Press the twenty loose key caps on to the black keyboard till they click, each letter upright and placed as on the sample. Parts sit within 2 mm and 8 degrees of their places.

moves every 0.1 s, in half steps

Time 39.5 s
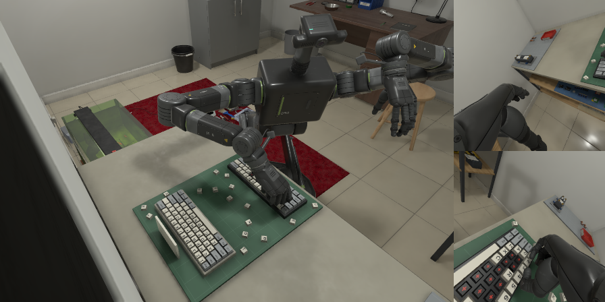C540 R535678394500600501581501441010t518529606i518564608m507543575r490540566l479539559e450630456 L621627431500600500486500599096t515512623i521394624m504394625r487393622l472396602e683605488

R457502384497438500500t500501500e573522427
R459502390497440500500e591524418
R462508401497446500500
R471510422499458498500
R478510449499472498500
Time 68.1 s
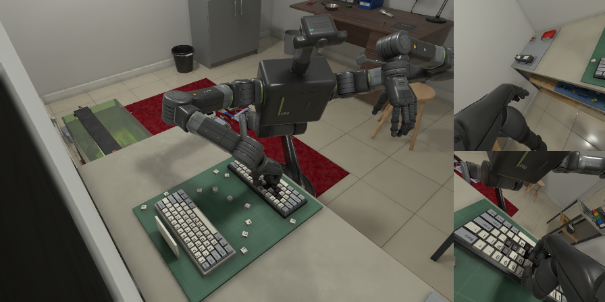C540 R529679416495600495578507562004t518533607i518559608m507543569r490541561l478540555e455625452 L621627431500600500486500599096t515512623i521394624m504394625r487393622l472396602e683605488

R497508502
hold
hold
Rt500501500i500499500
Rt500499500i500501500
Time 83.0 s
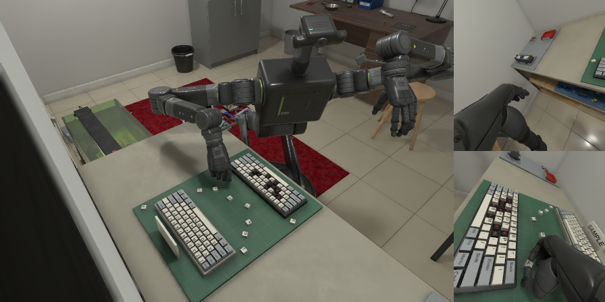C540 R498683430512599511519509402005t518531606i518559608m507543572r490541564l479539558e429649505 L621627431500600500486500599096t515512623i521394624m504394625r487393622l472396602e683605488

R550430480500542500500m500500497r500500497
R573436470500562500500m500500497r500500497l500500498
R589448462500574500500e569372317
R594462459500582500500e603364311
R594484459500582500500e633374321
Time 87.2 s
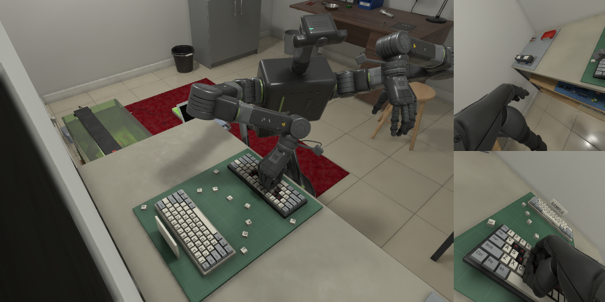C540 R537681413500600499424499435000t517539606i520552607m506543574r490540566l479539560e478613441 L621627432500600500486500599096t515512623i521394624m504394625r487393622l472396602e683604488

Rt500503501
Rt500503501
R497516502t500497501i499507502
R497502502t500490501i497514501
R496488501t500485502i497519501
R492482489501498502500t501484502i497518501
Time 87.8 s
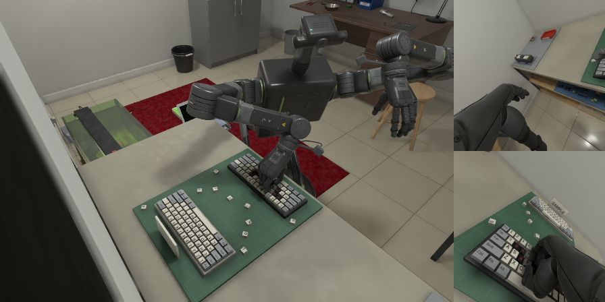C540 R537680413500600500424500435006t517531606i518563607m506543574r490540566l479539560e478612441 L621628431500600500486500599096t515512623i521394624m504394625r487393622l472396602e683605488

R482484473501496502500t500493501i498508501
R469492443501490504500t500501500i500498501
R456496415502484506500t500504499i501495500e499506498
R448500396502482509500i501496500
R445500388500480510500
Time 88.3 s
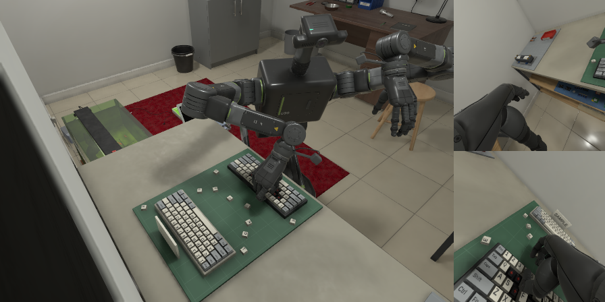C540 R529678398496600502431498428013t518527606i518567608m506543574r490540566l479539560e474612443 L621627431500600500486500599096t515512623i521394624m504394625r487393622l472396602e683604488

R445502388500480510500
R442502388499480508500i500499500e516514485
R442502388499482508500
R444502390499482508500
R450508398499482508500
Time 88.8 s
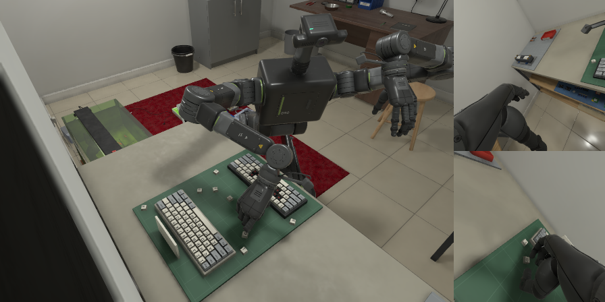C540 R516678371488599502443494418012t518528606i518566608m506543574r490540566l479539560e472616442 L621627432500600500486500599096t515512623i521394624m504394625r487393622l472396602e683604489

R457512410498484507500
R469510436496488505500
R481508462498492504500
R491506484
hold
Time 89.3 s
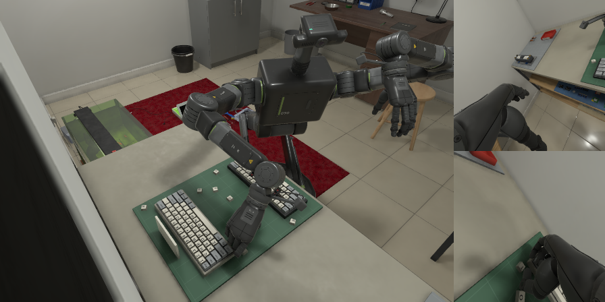C540 R509679356483599500450492414012t518528606i518566608m506543574r490540566l479539560e475620439 L621627431500600500486500599096t515512623i521394624m504394625r487393622l472396602e683604489

hold
hold
hold
R498516504e529502485
R498530504
R498536504499502498500
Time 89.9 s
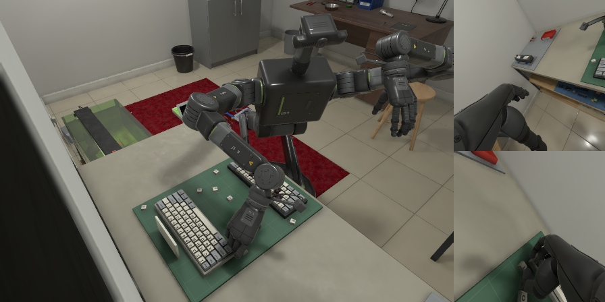C540 R509682356483599500450492414012t518528606i518566608m506543574r490540566l479539560e475620439 L621627431500600500486500599096t515512623i521394624m504394625r487393622l472396602e683605488

R497528502t500502500i500497500
R497518502t500504500i500495500
R497510502t500504500i500495500
Rt500503500i501495500
Ri501495500
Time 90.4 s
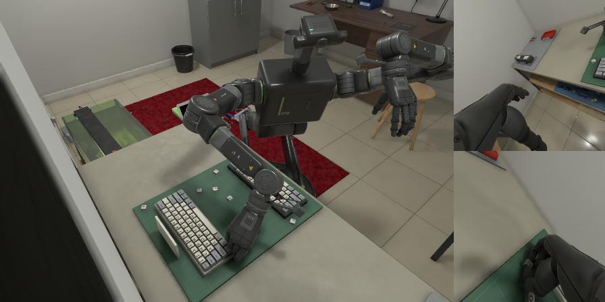C540 R509686356484599500450492414005t518532606i518561608m506543574r490540566l479539560e475622439 L621627431500600500486500599096t515512623i521394624m504394625r487393622l472396602e683604488

Rt500502501i501495500
R498498504498498501500t500499500i500498499r500500499l500500499
R501482512498488501500t500500499i500499498m501500498r500500497l500500498
R505466524500472500500t500503498i500497498m501500497l500500497
R510456543500446500500t500503499m500500497r500500497
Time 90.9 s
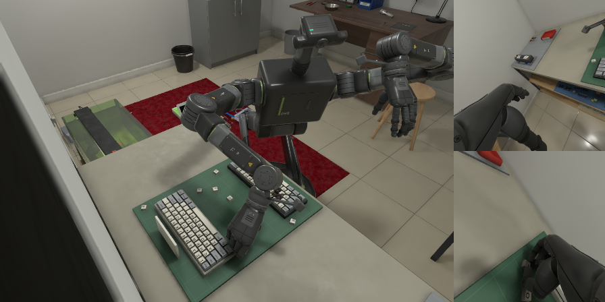C540 R510683358484599498457491410003t518532606i519558607m507543572r491540564l478540558e472621441 L621627431500600500486500599096t515512623i521394624m504394625r487393622l472396602e683605488

R516462561500424500500m500500497r499500497l501500498e437486543
R519476568500412500500t500503501i500497501m500501503r499500503l501500503e432498549
R515488549502436499500t500504501i500497501r500500504 Le509520496
R505500524502470499500i501496501
Rt500503500i501496500
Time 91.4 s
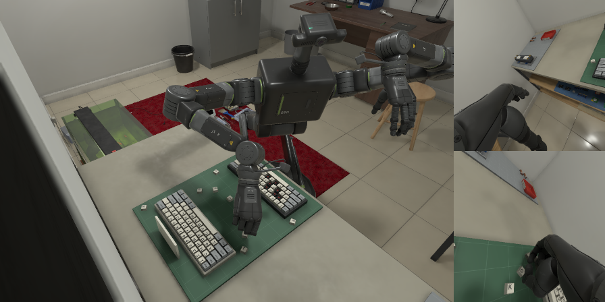C540 R514677369486599490507491401000t518537606i519553608m507544574r490540566l479539560e457621452 L621627432500600500486500599096t515512623i521394624m504394625r487393622l472396602e683605488

Rt500504500
Rt500504500i500499500
R498500504t500501500i499503500 L496500505
R496502495501508502500t500494500i499508500
R491504482504522505500t500490500i498511499
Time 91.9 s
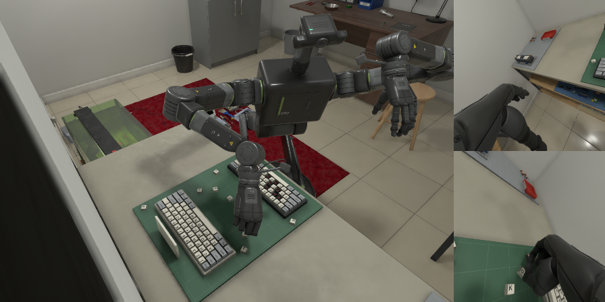C540 R514677368486599491505492401000t518539607i519555608m507544574r490540566l479539560e457621451 L621627432500600500486500599096t515512623i521394624m504394625r487393622l472396602e683605488

R481508462509544508500
R475512444513564510500
R476514445513562508500
R484512462509546506500t500500499e594502449
R488506484505524504500
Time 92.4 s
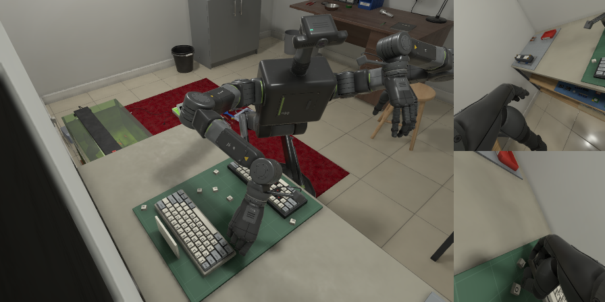C540 R510679358480598507466500406009t518530607i518564608m507544574r490540566l479539560e473620440 L621628431500600500486500599096t515512623i521394624m504394625r487393622l472396602e683605488

hold
R494502502
hold
hold
hold
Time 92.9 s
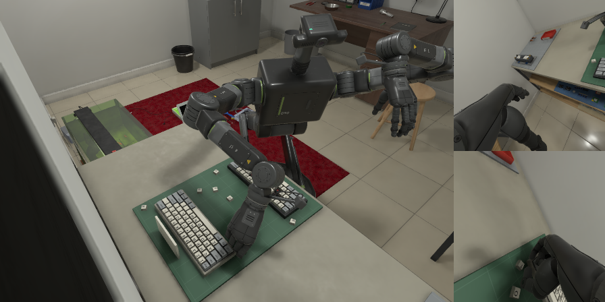C540 R509679357479597509462500407008t518531606i518564608m507544574r490540566l479539560e476620439 L621627431500600500486500599096t515512623i521394624m504394625r487393622l472396602e683605488

R500516503
R501530502500502500500
R498538501
R498530501t500502500i500497500
R497518502t500505500i501495500
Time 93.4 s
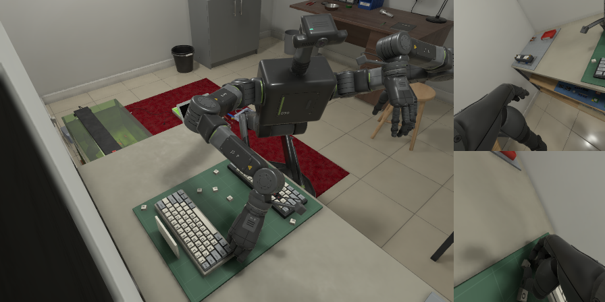C540 R510685357479597509461500408008t518531606i518563608m507544574r490540566l479539560e476622438 L621627431500600500486500599096t515512623i521394624m504394625r487393622l472396602e683605488

R498508504
R497504502i501495500
Rt500498499i500499499
Rt500500499i500498499m500499498r500500498l500500498
R496500505500498500500m500500497r500500497
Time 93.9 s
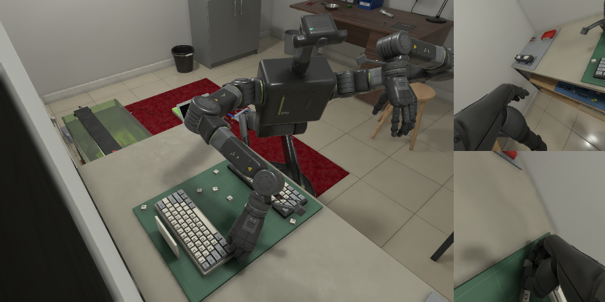C540 R510686357479597509461500408004t517532606i518559608m507544574r490540566l479539559e476623438 L621627431500600500486500599096t515512623i521394624m504394625r487393622l472396602e683605488

R500482513500488500500t500502499i500498499m500500497l500500497
R504464522499474498500i500497499m500500497r500500497
R511454542499450498500t500502499m500500497l500500498e467474525
R518460559500428500500r500501498l500501498
R522476571500414500500
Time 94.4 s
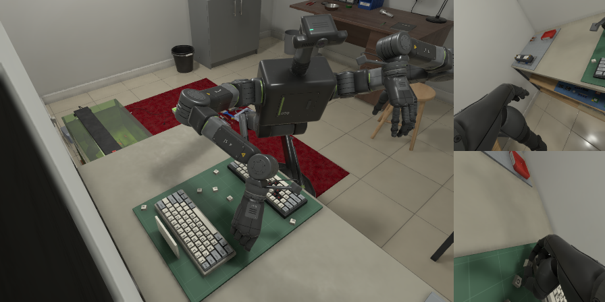C540 R512678363478597502490500401004t517533606i518559608m507544569r490541562l479540556e467619445 L621627431500600500486500599096t515512623i521394624m504394625r487393622l472396602e683605488

R524488575500406500500
R524498577500404500500e444516542
R524500575500404500500
R525500576502402499500
R524502575502404499500
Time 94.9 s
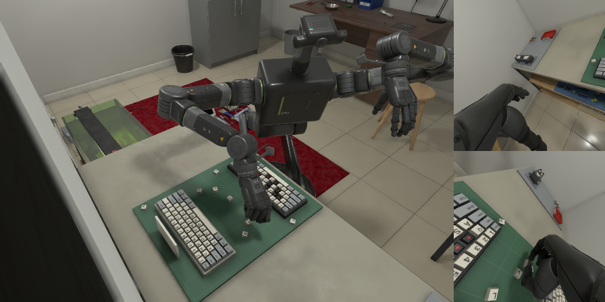C540 R519676380482597485563500422004t517533606i518559608m507544569r490541561l479541555e450624458 L621627431500600500486500599096t515512623i521394624m504394625r487393622l472396602e683605488

R523504573502404499500
R521504574502402499500
R521504574502402499500e501520492
R523502573502402499500e513516478
R524502572502402499500e523508467
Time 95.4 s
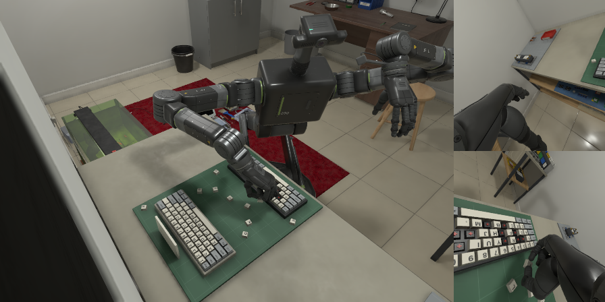C540 R525676397497597476600501491004t517533606i518559608m507544569r490541561l479541555e444631463 L621627431500600500486500599096t515512623i521394624m504394625r487393622l472396602e683606488

R522504569503406498500
R521504567503412498500
R518510559503422500500
R513510543503442500500
R508508527502464499500
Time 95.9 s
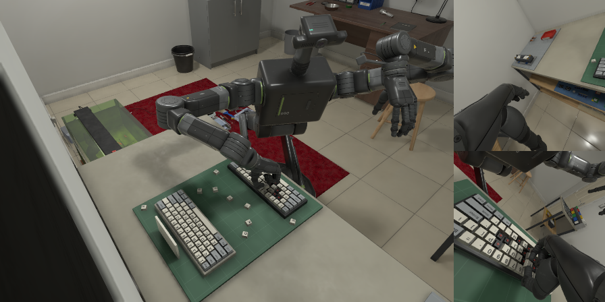C540 R531677411512597481584500555004t517533606i518559608m507544569r490541561l479541555e448633458 L621627431500600500486500599096t515512623i521394624m504394625r487393622l472396602e683606488

R501504512502484499500
R499502506
hold
hold
hold
R497510500501500502500
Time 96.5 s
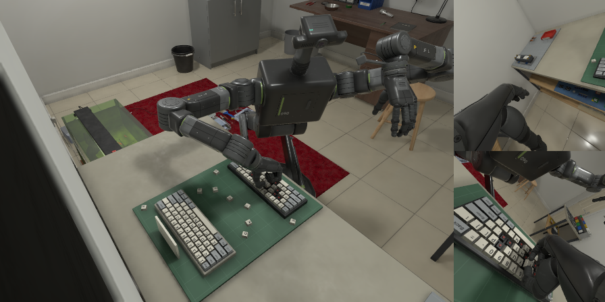C540 R532678412514597482580500561004t517533606i518559608m507544569r490541561l479541555e449634457 L621627431500600500486500599096t515512623i521394624m504394625r487393622l472396602e683605488

R499516498504500502500e527494472
R499516498
R497508500501500502500
R497504502
Rt500501499
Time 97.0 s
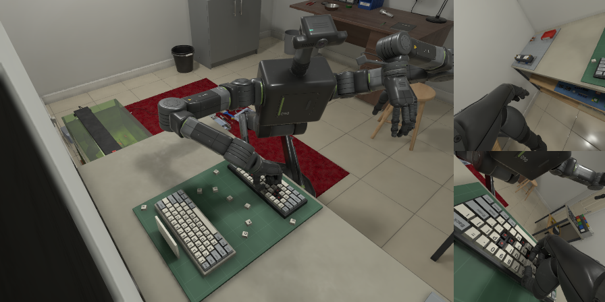C540 R532680412512598484580500561004t517533606i518559608m507544569r490541561l479541555e449634456 L621627431500600500486500599096t515512623i521394624m504394625r487393622l472396602e683606488

Rt500501500i500499500
Rt500499500i500501500
Rt500498500i500502500
Ri500503500
Rt500499500m500500503r500500502l500500502
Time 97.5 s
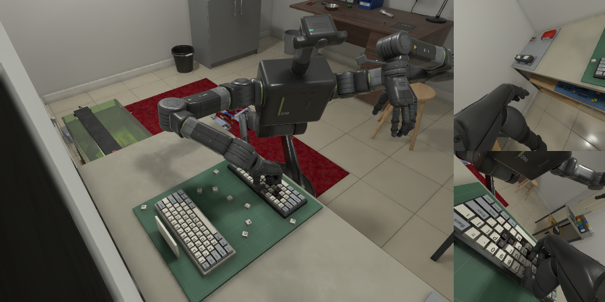C540 R532680412512598484580500561006t517531606i518561608m507544569r490541561l479541555e449634456 L621627431500600500486500599096t515512623i521394624m504394625r487393622l472396602e683605488

Rm500500504l500499503
R497500502t500501500m500500504
R498498501503500500500m500500503r499500502l501499502
R500496500509500506500l500500501
R500496497517500512500r500500502l500500501
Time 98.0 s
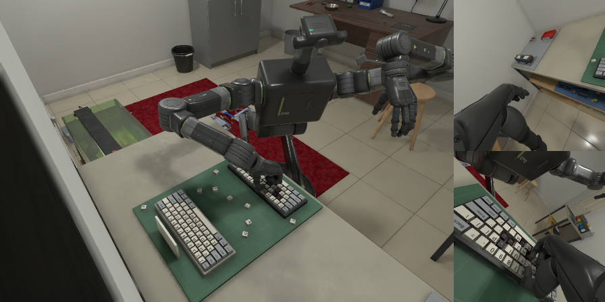C540 R532680412511598486579499561006t518532606i518562608m507544574r490541564l479539559e450633455 L621627431500600500486500599096t515512623i521394624m504394625r487393622l472396602e683605488

R502498496522500519500l500500501
R502498496522500519500t500502500i500497499r500499502
R502500499515500513500t500504500i500494500r500499501
R498502501t500504500
R497506502t500503500i501495500
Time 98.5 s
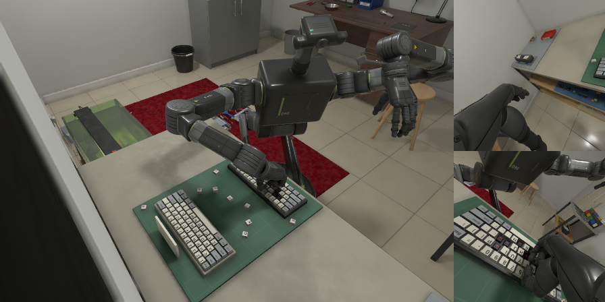C540 R532679411500600500580500561000t518535606i518558608m507544574r490540566l478539560e457631448 L621627431500600500486500599096t515512623i521394624m504394625r487393622l472396602e683605488

R497510502i501494500
R497518502t500502500i501495499
R497526502t500502500i500496499
R497524502t500503500
Re519498485
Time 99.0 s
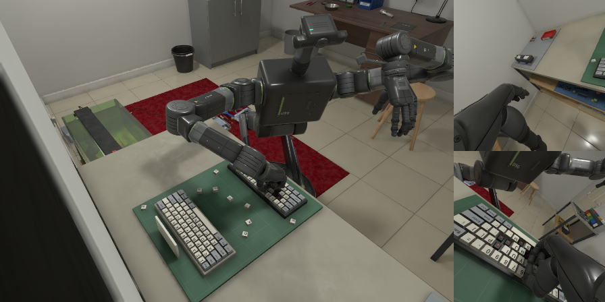C540 R533681412500600500580500561000t517538606i519551606m507544574r490540566l478539560e457632448 L621627432500600500486500599096t515512623i521394624m504394625r487393622l472396602e683605488

Rt500503501
hold
Rt500503501
R496510501t500494501i498511502
R496494501t501488503i498516502
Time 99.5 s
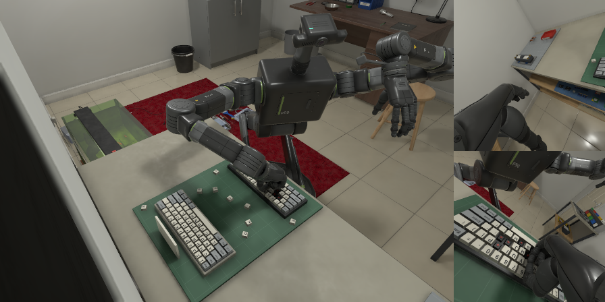C540 R532681412500600500580500561000t517539605i519552606m507544574r490540566l478539560e457631448 L621628431500600500486500599096t515512623i521394624m504394625r487393622l472396602e683605488

R487484500t501486503i498518502
R470482497t500489502
R437488490499498498500t500499499i500499500
R399496479499496498500t499503499i500495500e489502508
R375502472500496500500t500504499e484504515
